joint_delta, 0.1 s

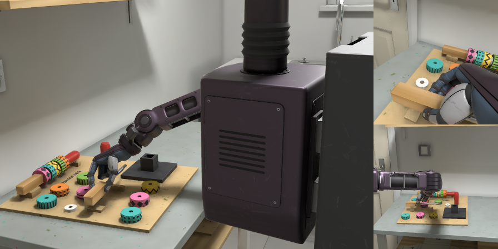R joints 77 56 -101 83 119 -26 2, 557 -193 59, -12 52 -84, 98 22 0, 19, tips 12 23 104, 20 54 105, 6 55 105, -8 34 51, -18 33 46. Torso joints 662. Base. Camera -188 607 541, 50 -82 -29, -86 -51 -2

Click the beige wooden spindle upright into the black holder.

R603519429552375485623485t502519494i499490497m499490496r500500498l500500499 B500500500
